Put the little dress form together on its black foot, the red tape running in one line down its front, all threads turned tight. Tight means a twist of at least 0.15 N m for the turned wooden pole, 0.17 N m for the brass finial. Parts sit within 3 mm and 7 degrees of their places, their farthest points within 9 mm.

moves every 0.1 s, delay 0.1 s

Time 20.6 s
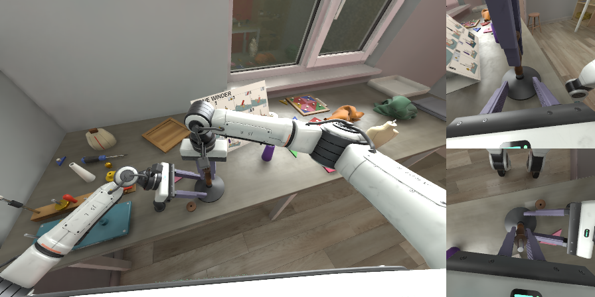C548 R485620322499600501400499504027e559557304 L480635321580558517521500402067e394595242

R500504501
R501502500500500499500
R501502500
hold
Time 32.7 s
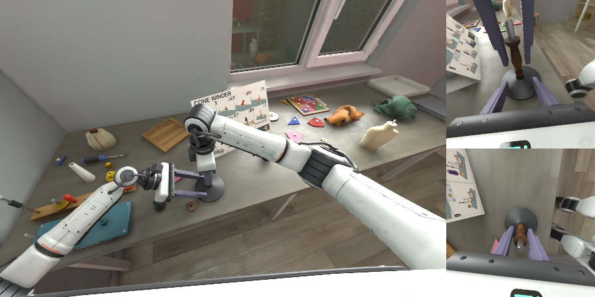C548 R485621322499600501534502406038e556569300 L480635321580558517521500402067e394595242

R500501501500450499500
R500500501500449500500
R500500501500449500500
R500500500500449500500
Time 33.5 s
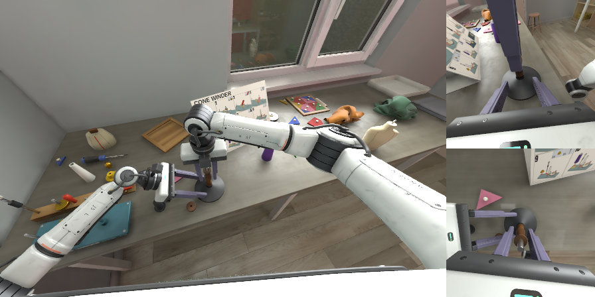C548 R485621322500600501597500524038e558560304 L480635321580558517521500402067e394595242

R500500500500449499500
R500500500500449499500
R500501500500449500500
R500500501500449500500e502496501
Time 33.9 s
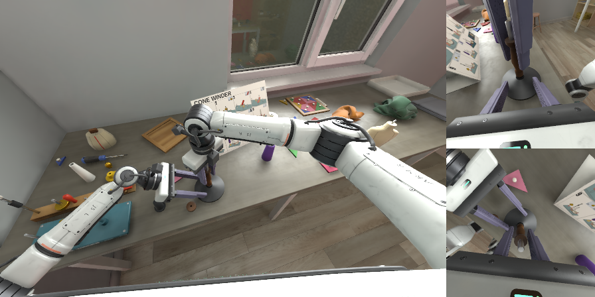C548 R485621322500600501552499585038e559555305 L480635321580558517521500402067e394595242

R501500501500449499500
R500501501500449499500
R500501500500449500500
R500500500500449500500
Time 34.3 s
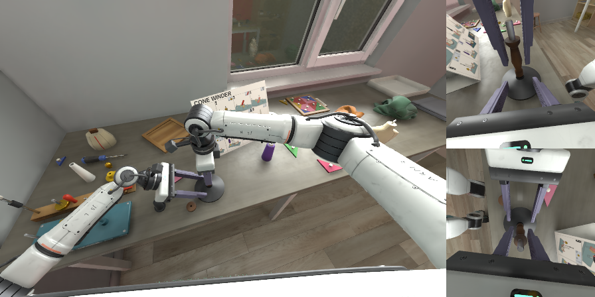C548 R485621322500600501477498597038e559553306 L480635321580558517521500402067e394595242

R500500501500449499500
R500500501500448499500
R500501500500448499500
R500500500500449500500
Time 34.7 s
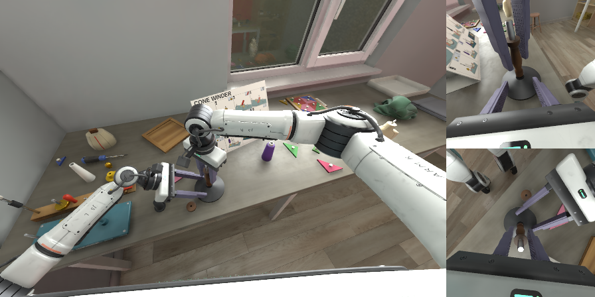C548 R485621322500600501414499552038e559550306 L480635321580558517521500402067e394595242

R500500501500449500500
R500500501500449499500
R500501501500449499500
R500501501500449499500
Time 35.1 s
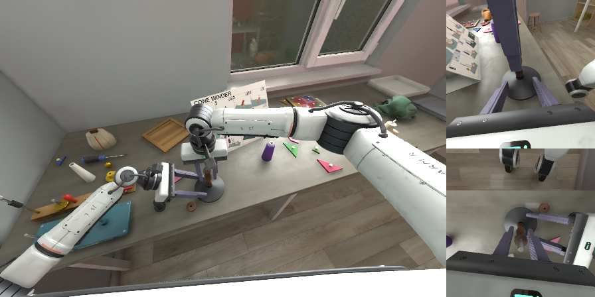C548 R485621322499600501403500476038e559547307 L480635321580558517521500402067e394595242

R500500501500449499500
R500500500500450500500
R501501500500458500500
R501500501500468500500
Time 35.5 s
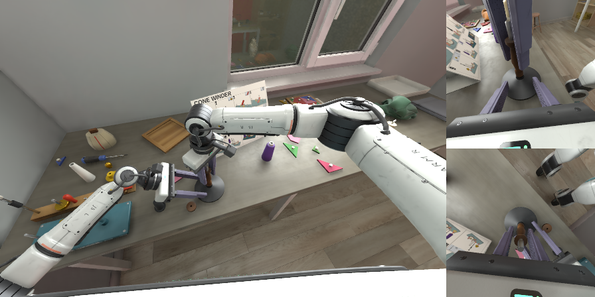C548 R485621322499600501446500416038e559545307 L480635321580558517521500402067e394595242

R499500501500482500500
R500500501500494500500
R500501500
R500500500500500500462
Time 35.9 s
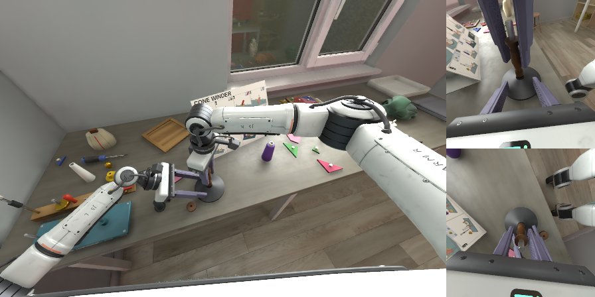C548 R485621322499600501466500406038e559544307 L480635321580558517521500402067e394595242

hold
hold
hold
hold
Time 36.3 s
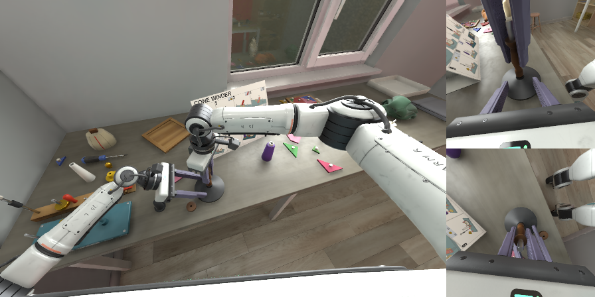C548 R485621322499600501467501406027e559544307 L480635321580558517521500402067e394595242

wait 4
R500501501
R500501502
hold
hold
R500501502500513500500
R500501502500528500500
R500501502500540500500e500507499
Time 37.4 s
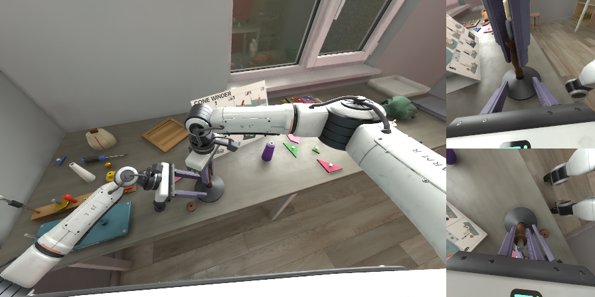C548 R485621322499600501454500411026e559545307 L480635321580558517521500402067e394595242

R500501502500548500500
R500501502500551501500
R500501502500551501500
R500501502500552501500
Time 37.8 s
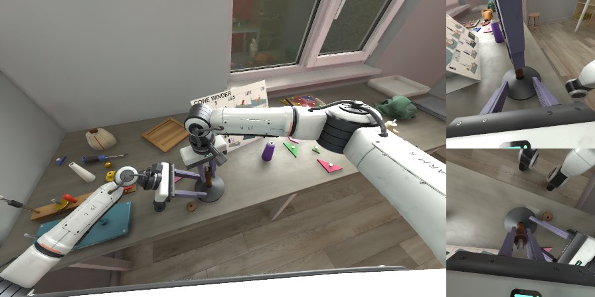C548 R485621322500600501404500472026e559547307 L480635321580558517521500402067e394595242

R500501502500552501500
R500502502499552501500
R500502502500552502500
R500502502500552502500
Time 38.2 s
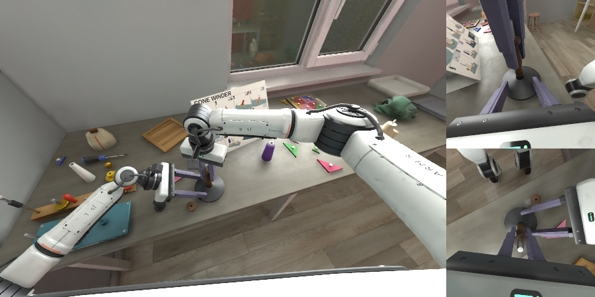C548 R485621322501600501408500540026e558549307 L480635321580558517521500402067e394595242

R500501502500552502500
R500501502500552501500
R500501502500552501500
R500502502501552502500
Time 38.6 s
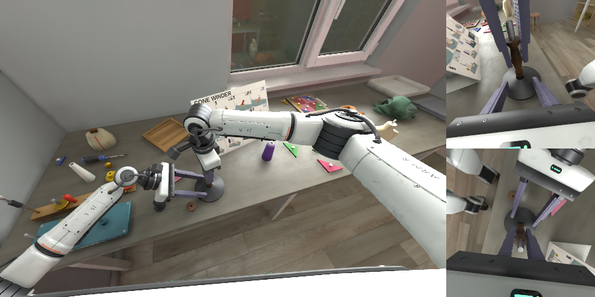C548 R485621322500600500472500596026e558551306 L480635321580558517521500402067e394595242

R500502502501552501500e502511497
R500502502500552501500
R500502502500552501500
R500502502500551501500
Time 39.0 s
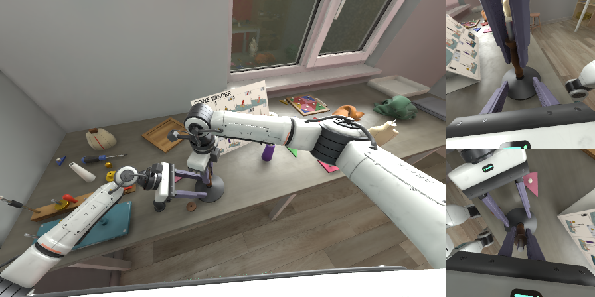C548 R485621322500600501540500592026e559555305 L480635321580558517521500402067e394595242

R500502502500551500500
R500502502500552501500
R500502502500552501500
R500502502499551501500
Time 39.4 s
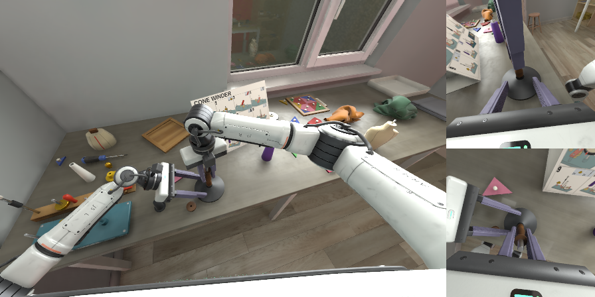C548 R485621323500600501593500536026e558558304 L480635321580558517521500402067e394595242

R500502501499551501500
R500502501500552501500
R500502502500552501500e498513495
R500502502500551502500
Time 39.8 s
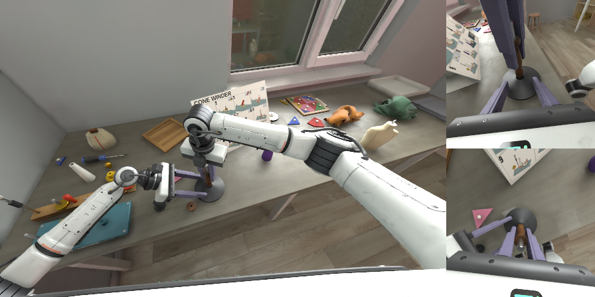C548 R486621322501600501592500460026e557562303 L480635321580558517521500402067e394595242

R499502502500551502500
R499502502500552502500
R500502502500550501500
R500502502500543501500
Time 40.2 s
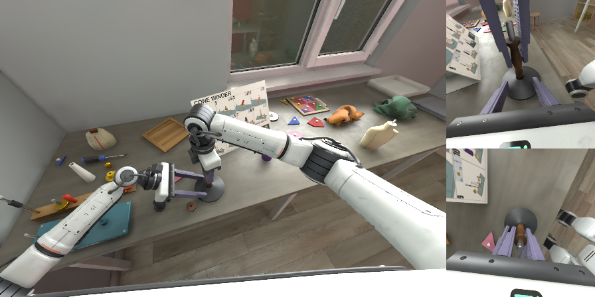C548 R485621322500600500537501407026e556567301 L480635321580558517521500402067e394595242

R500502502500533501512
R500502502500519500500
hold
hold
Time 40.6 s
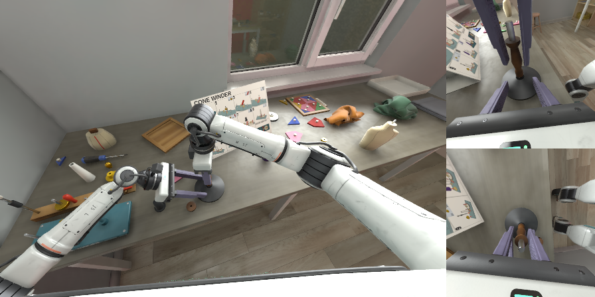C548 R486621323500600501497501400038e555570299 L480635321580558517521500402067e394595242

hold
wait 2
R500500500500487500500
R500500500500472500500
R500500501500461500500
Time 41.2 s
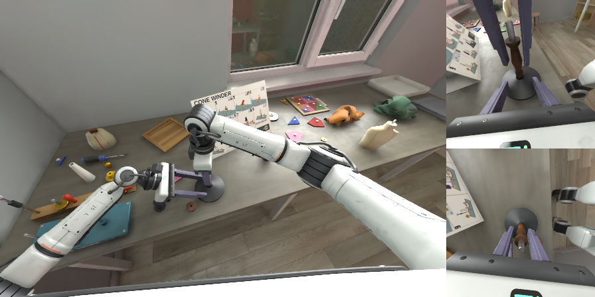C548 R485621322500600501511501401038e556568300 L480635321580558517521500402067e394595242

R500500501500453500500
R500500501500450500500
R500501501500449500500
R500501501500449500500
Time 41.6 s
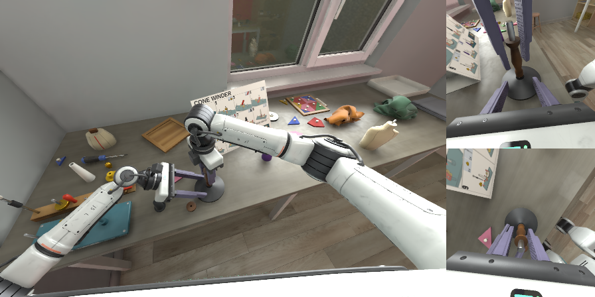C548 R485621323500600501573501432038e557564302 L480635321580558517521500402067e394595242

R500500501500449500500
R500500500501449500500e502495502
R500500500501449500500
R500501500500448499500
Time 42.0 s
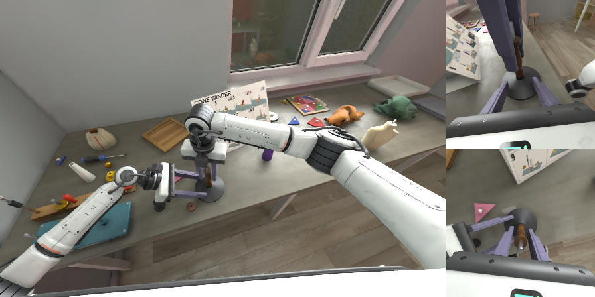C548 R485621323499600501600501494038e558561303 L480635321580558517521500402067e394595242

R500500501500448499500
R500500501500449500500
R500500501500449500500
R500501501500449499500
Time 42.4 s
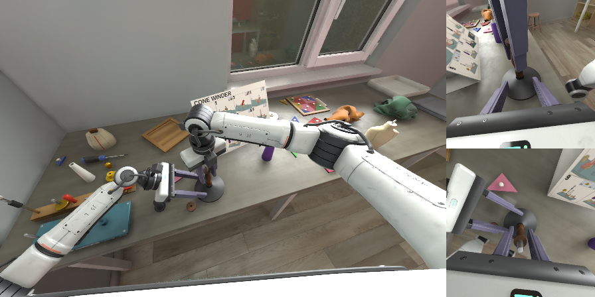C548 R485621323499600501574500567038e559557304 L480635321580558517521500402067e394595242

R500501500500449499500
R500500500500449500500
R500500500500449500500
R500500501500449500500
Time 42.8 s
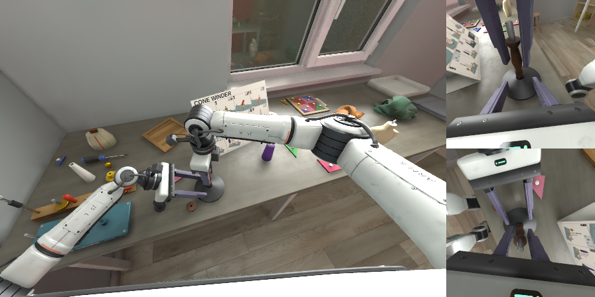C548 R485621322500600501506499600038e559553305 L480635321580558517521500402067e394595242

R500501501500449499500
R500500501500449499500
R500500500500449499500
R500500500500449500500
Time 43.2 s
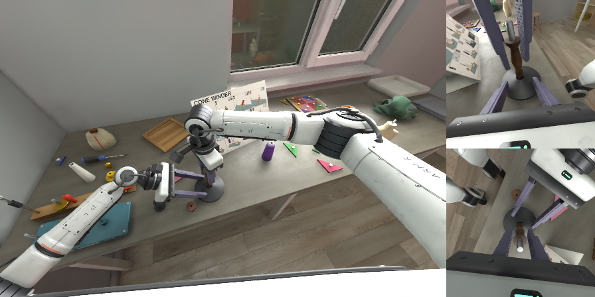C548 R485621323500600501434499575038e559550306 L480635321580558517521500402067e394595242

R500501501500448500500
R501501501500449499500
R500500500500449499500
R500500500500449499500
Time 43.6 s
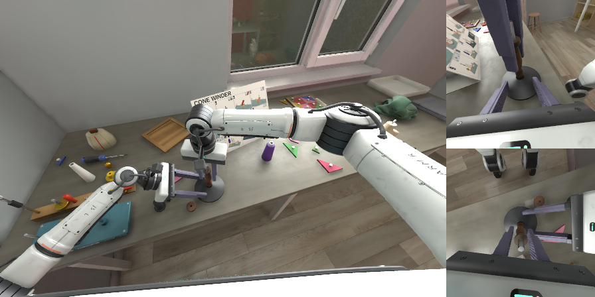C548 R485621323499600501400499506038e559548307 L480635321580558517521500402067e394595242

R500500501500449500500
R500500501500449500500
R501501501500450499500
R500501500500457499500
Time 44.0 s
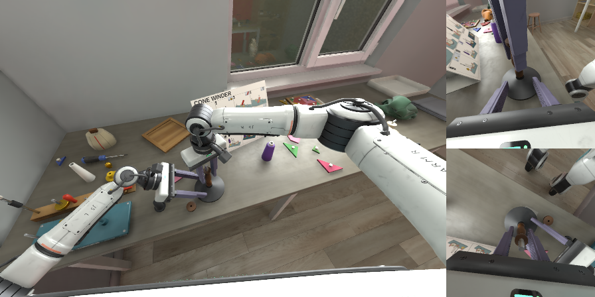C548 R485621323499600501425500434038e559545307 L480635321580558517521500402067e394595242

R499500500500467500500
R500500501500482500500
hold
hold
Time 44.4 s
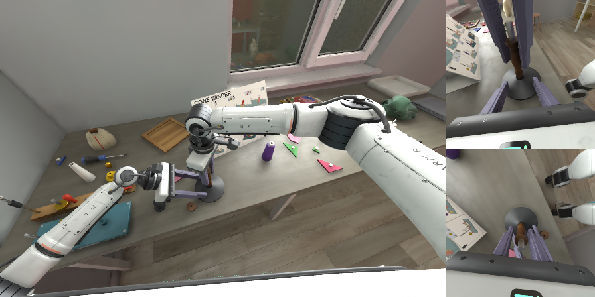C548 R485621323499600501466501406038e559544307 L480635321580558517521500402067e394595242

R500501500500500500462
hold
hold
hold
R501500502
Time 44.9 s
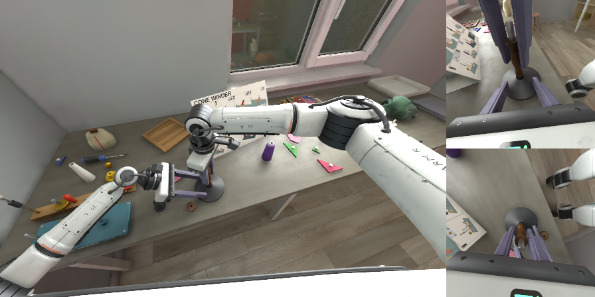C548 R485621322499600501466500406027e559544307 L480635321580558517521500402067e394595242

hold
hold
hold
R501500502500513500500
R501500502500528500500e502505499
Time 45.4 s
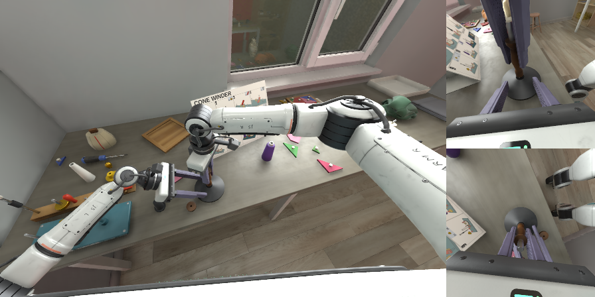C548 R485621322499600501464500407027e559544307 L480635321580558517521500402067e394595242

R501500502500540500500
R501500502500547501500
R500500502500551501500
R500500502500552501500
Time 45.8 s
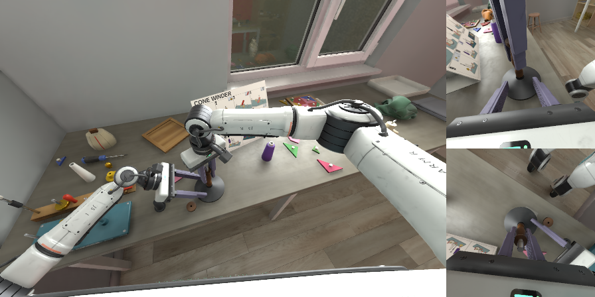C548 R485621322500600501416500445027e559546307 L480635321580558517521500402067e394595242

R500500501500552501500
R500500501499552501500
R500500501499551501500
R500500501500551502500
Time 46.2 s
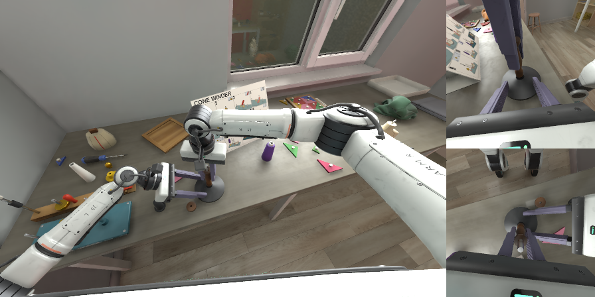C548 R486621322501600501402500522027e559548307 L480635321580558517521500402067e394595242

R500500502500551502500
R499500502500551502500
R499500502500551502500
R499500502501551501500
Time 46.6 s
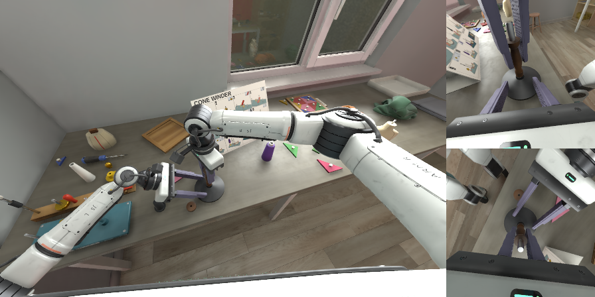C548 R486622322500600500446500584027e559550306 L480635321580558517521500402067e394595242

R500500502501551501500e501510498
R500500502501552501500
R499500502501552501500
R499500502501551501500
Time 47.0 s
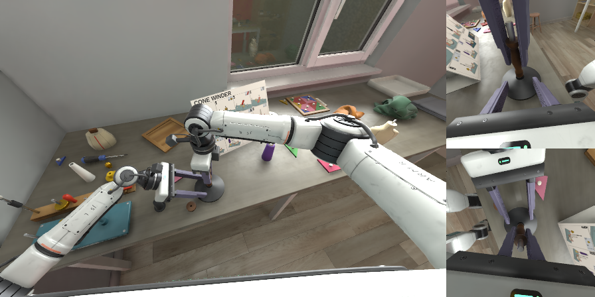C548 R486621322500600500521500598027e559554305 L480635321580558517521500402067e394595242

R500500502501551501500
R500500502500551501500
R500501502500551501500
R500501502500551501500
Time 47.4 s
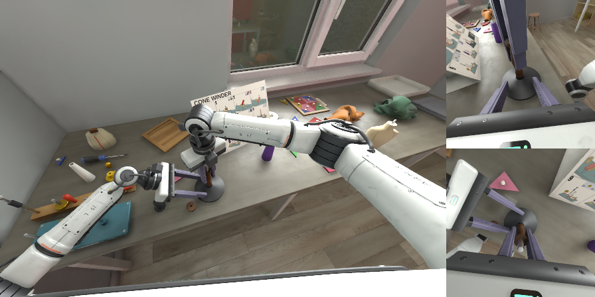C548 R485621322500600501584500554027e559557305 L480635321580558517521500402067e394595242

R500501502500551501500
R500501502500551501500
R500501502500551501500
R500501502500551501500
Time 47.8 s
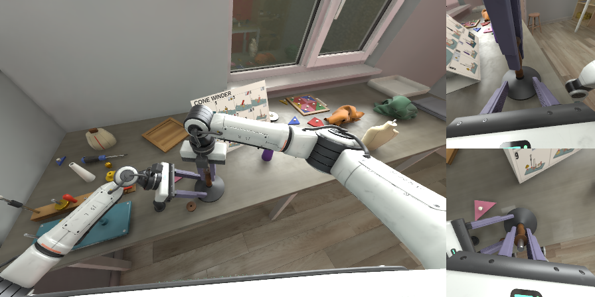C548 R485621322500600501595500470027e558561303 L480635321580558517521500402067e394595242

R500501502500552502500e498514494
R500501502500552502500
R500501502500551502500
R500501502500549501500
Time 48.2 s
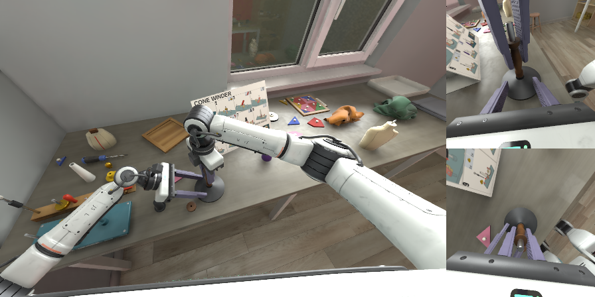C548 R485622322500600501554500416027e557566301 L480636321580558517521500402067e394595242

R500501502500542501500
R500501502501533501512
R500501502501519501500
hold
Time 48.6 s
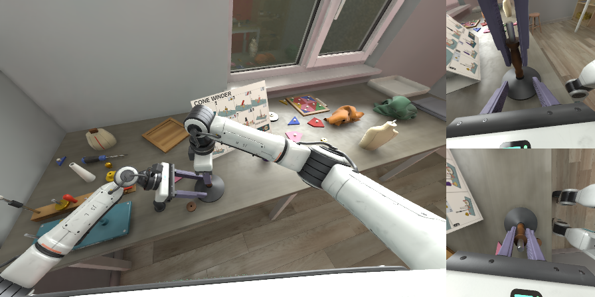C548 R485622322500600501498501400027e555570299 L480636321580558517521500402067e394595242

hold
R500500500500499500500
R500500500
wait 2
R500501501500487500500
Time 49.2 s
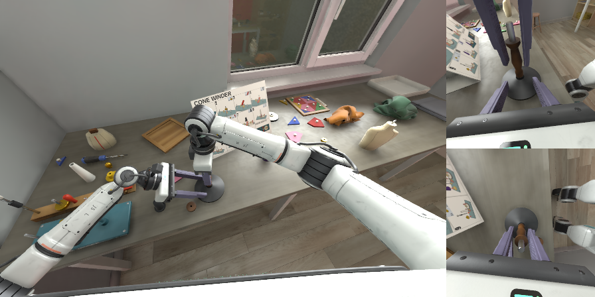C548 R485622323500600501498501400039e556570299 L480636321580558517521500402067e394595242

R500500501500472500500
R500500501500461500500
R500500500500453499500
R500500501500449499500
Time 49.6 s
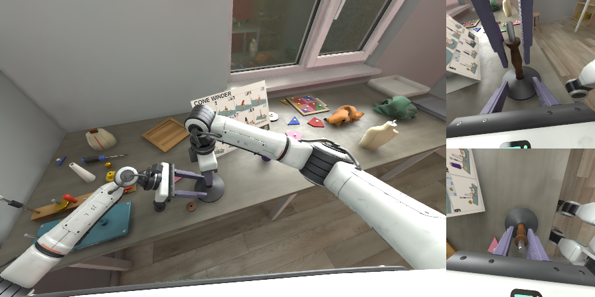C548 R485622323499600501535501406039e556567300 L480636321580558517521500402067e394595242

R500501501500448500500
R500501500500449500500
R500500500500449500500
R500500501500448500500
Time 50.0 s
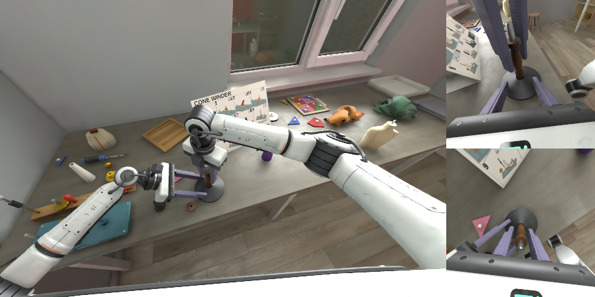C548 R485622323500600501591501458039e558562302 L480636321580558517521500402067e394595242

R500500501500448500500
R500500500500449499500
R500501501500449499500
R500501501500448500500e502497501
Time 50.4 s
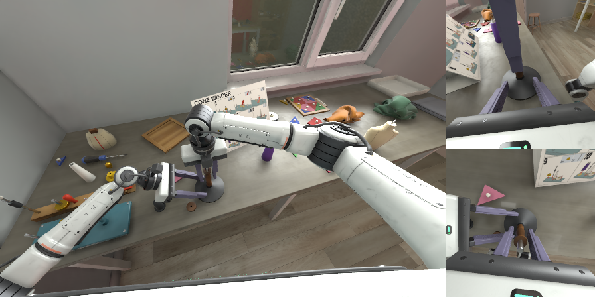C548 R485622322500600501590500544039e558557304 L480636321580558517521500402067e394595242

R501500500500448500500
R501500500500449500500
R500500501500449500500
R500500501500449500500
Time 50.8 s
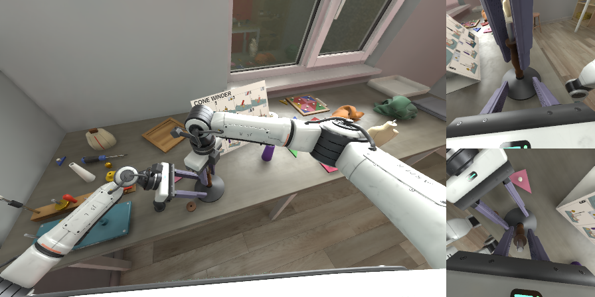C548 R485622323499600501532499595039e559554305 L480635321580558517521500402067e394595242

R500501500500448499500
R500500501500448499500
R499500500500449500500
R500500501500449500500
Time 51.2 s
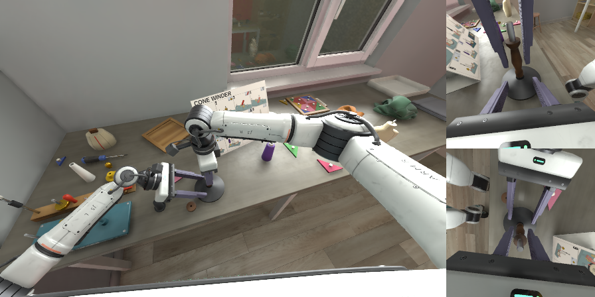C548 R485622323500600501464499593039e559552306 L480635321580558517521500402067e394595242

R501501501500450499500
R500501500500457500500
R499500500500467500500
R500500501500482500500
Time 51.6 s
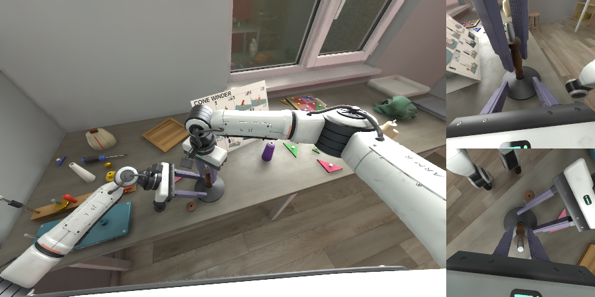C548 R485622323499600501411499545039e559549306 L480635321580558517521500402067e394595242

R500500501500494500500
hold
R500501500500500500462
R500501500
hold
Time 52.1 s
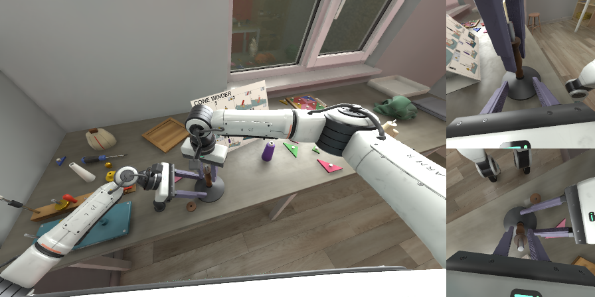C548 R485622323499600501405499530039e559549307 L480635321580558517521500402067e394595242

hold
hold
hold
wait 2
R500500501500513500504
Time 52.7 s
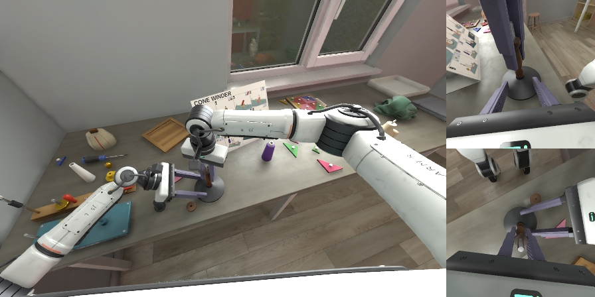C548 R485622323499600501405499530027e559549307 L480635321580558517521500402067e394595242

R500500501500527500500
R500500501499538500500
R500500501499546501500
R500500501500550501500
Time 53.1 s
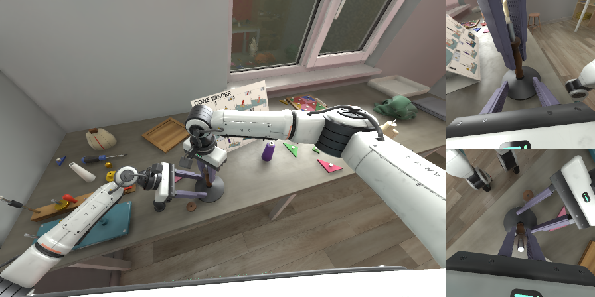C548 R485622323500600501427499569027e559550306 L480635321580558517521500402067e394595242

R499500501500550501500
R499500501500550501500
R499500502500551501504e499509498
R500501502499552500504
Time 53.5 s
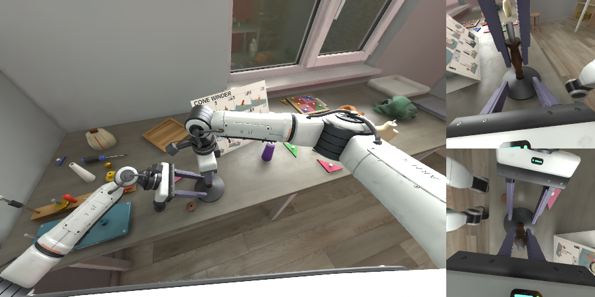C548 R485622322500600501494499600028e559553306 L480635321580558517521500402067e394595242

R500501502499550500500
R501501502500542500500
R501501502500533500500
R501501501500519500500
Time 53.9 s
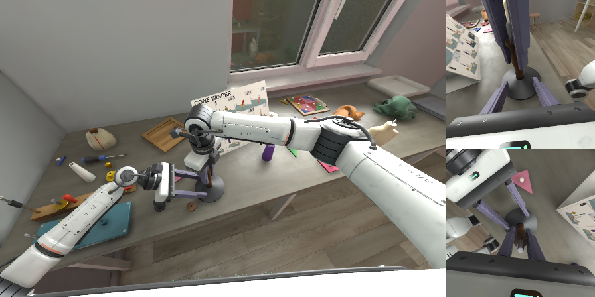C548 R485622322500600501558500581027e559556305 L480635321580558517521500402067e394595242

hold
R501501501500502500500
hold
R501501502500501500516
